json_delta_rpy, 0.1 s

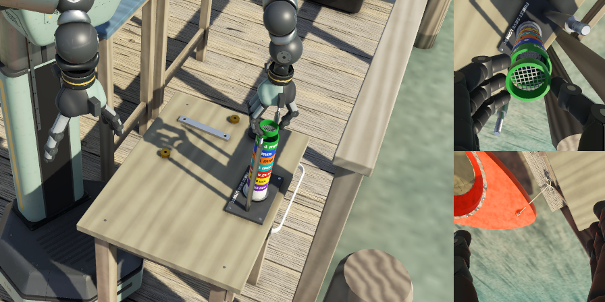R 496 -244 433, 0 0 -100, 0 100 0, 126, tips 0 -75 145, 23 74 147, 0 74 147, -23 74 147. L 586 245 269, 1 0 -100, 58 81 1, 45, tips 0 31 145, 23 -28 146, 0 -32 147, -23 -28 146. Base. Camera 1297 -751 1334, -46 55 -70, 69 72 11

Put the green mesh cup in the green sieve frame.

{"left": {"position": {"x": 0.2, "y": 0.2, "z": -5.5}, "grip": 0.24}}
